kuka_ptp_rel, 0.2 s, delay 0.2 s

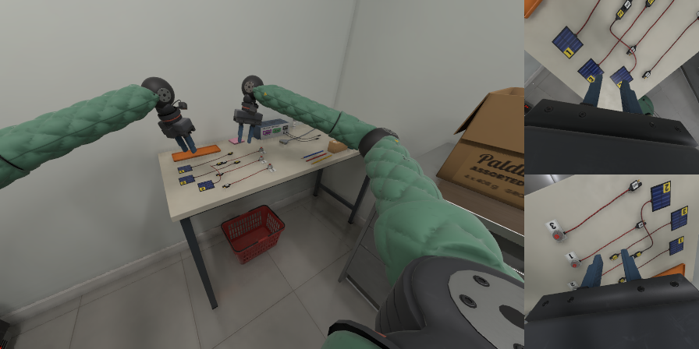R joints 87 56 -69 95 -79 100 49, 803 -352 144, -3 24 -97, 13 96 24, 34. L joints 92 18 -77 90 91 -89 18, 812 -121 151, 9 -24 -97, -81 -59 7, 33. Torso joints 508. Camera 141 -49 437, 72 -43 -55, -51 -86 0

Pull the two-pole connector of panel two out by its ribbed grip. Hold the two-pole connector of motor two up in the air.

R: PTP_REL {A1 1.06, A2 -2.03, A3 -2.39, A4 -3.49, A5 1.50, A6 -2.19, A7 20.06}
L: PTP_REL {A1 -0.72, A2 -2.74, A3 0.12, A4 -4.57, A5 0.00, A6 1.59, A7 -8.52}
SET_torso({t1 -6.1})
